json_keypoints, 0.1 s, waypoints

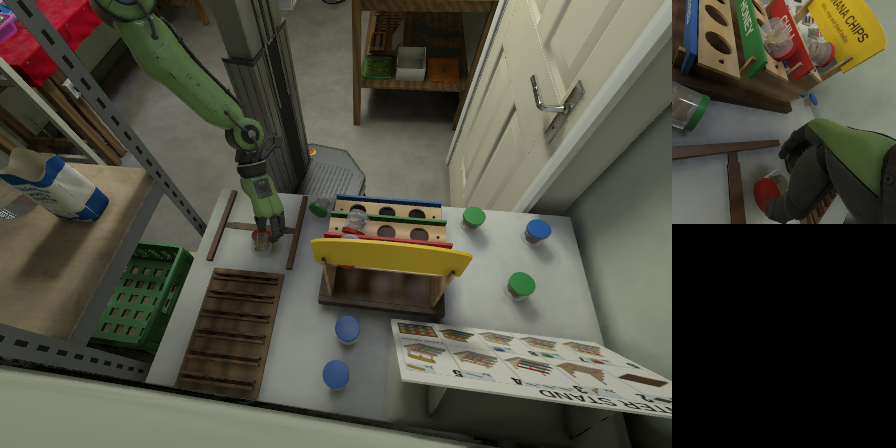R 188 -608 73, -23 -22 -95, 79 -61 -4, 56, tips 15 11 124, 24 82 126, 6 82 125, -10 40 66. Base. Camera 511 -930 741, -21 48 -85, 95 32 -6
{"arm": {"points": [215.1, -580.8, 186.9, 158.0, -584.4, 74.8, 217.9, -631.0, 71.5], "thumb": [15.0, 11.0, 124.4], "index": [24.0, 82.0, 125.5], "middle": [6.4, 81.7, 125.0], "ring": [-9.8, 40.5, 65.9]}, "base": [0.0, 0.0, 0.000]}

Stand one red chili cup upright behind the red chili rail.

{"arm": {"points": [213.6, -583.4, 190.2, 164.8, -580.5, 74.3, 212.4, -639.0, 77.4], "thumb": [14.3, 11.1, 123.8], "index": [23.9, 81.5, 125.5], "middle": [6.4, 81.9, 125.0], "ring": [-9.8, 40.8, 65.6]}, "base": [0.0, 0.0, 0.001]}
